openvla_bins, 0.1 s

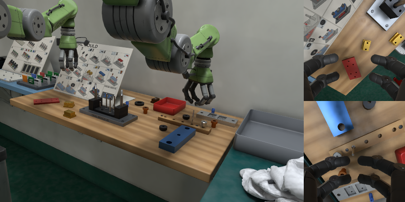R 176 13 913, -7 95 31, -59 -29 75, 11, tips 18 -14 131, 18 13 130, -18 13 131, -18 -14 131. L -375 -146 1063, -6 95 31, 11 32 -94, 54, tips 18 35 135, 18 -35 135, -18 -35 134, -18 35 135. Base. Camera 388, 7 -95 -32

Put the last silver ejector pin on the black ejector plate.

128 128 128 128 128 128 24 128 128 128 128 128 128 128 128 128 128 128 128 128 128 128 128 128 128 110 128 128 128 128 128 128 128 128 128 128 128 128 128 128 128
